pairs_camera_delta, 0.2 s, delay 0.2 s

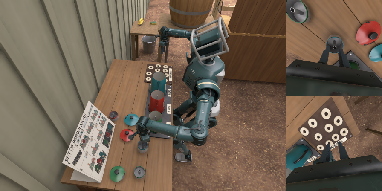R 188 -417 1628, 1 69 72, 50 -63 60, 26. L -3 299 1109, -1 69 72, -38 -67 64, 29. Base. Camera 1103, 0 -69 -72

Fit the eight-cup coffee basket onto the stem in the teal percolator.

L: position x=-1 y=+3 z=+6 | base forward=+0 left=+0 turn_left=+0.0
